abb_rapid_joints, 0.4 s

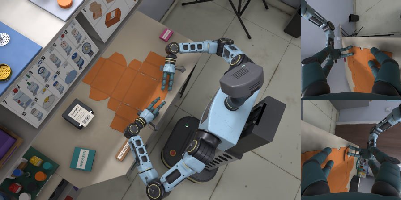R joints 25 43 -38 106 116 -76 -77, 359 -47 72, -33 88 -34, -12 32 94, 89, tips 19 -53 131, 19 53 131, -19 53 131, -19 -53 131. L joints 20 55 -38 113 122 -65 -79, 351 70 69, -21 -92 -34, 8 33 -94, 90, tips 18 53 131, 19 -53 131, -19 -53 131, -19 53 131. Torso joints 678. Base. Camera 225 529 1491, 12 -31 -94, -88 -48 5
T_ROB_R: MoveAbsJ [25.1,43.3,-37.7,105.7,116.4,-76.4,-76.5], vmax, fine, tool0;
T_ROB_R: g_MoveTo 89.4;
T_ROB_R: Set_thumb [18.7,-52.8,130.8];
T_ROB_R: Set_index [18.6,52.8,131.0];
T_ROB_R: Set_middle [-18.6,52.8,131.0];
T_ROB_R: Set_ring [-18.6,-53.1,131.1];
T_ROB_L: MoveAbsJ [20.0,55.3,-38.2,113.2,122.4,-64.7,-79.3], vmax, fine, tool0;
T_ROB_L: g_MoveTo 89.9;
T_ROB_L: Set_thumb [18.5,53.4,131.1];
T_ROB_L: Set_index [18.6,-52.7,130.9];
T_ROB_L: Set_middle [-18.6,-52.7,130.9];
T_ROB_L: Set_ring [-18.6,53.1,131.1];
Set_torso [678.2];
Set_base [0.0,0.0,0.0];

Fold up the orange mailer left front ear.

T_ROB_R: MoveAbsJ [23.9,49.9,-32.2,107.1,121.4,-80.3,-77.1], vmax, fine, tool0;
T_ROB_R: g_MoveTo 90.0;
T_ROB_R: Set_thumb [18.0,-53.0,131.5];
T_ROB_R: Set_index [18.6,53.1,131.0];
T_ROB_R: Set_middle [-18.6,53.1,131.0];
T_ROB_R: Set_ring [-18.6,-52.7,130.7];
T_ROB_L: MoveAbsJ [17.6,65.8,-30.0,113.4,131.8,-70.4,-82.5], vmax, fine, tool0;
T_ROB_L: g_MoveTo 90.5;
T_ROB_L: Set_thumb [18.5,53.3,131.1];
T_ROB_L: Set_index [18.6,-53.1,130.8];
T_ROB_L: Set_middle [-18.6,-53.0,130.8];
T_ROB_L: Set_ring [-18.6,79.0,121.2];
Set_base [0.0,-0.1,0.0];
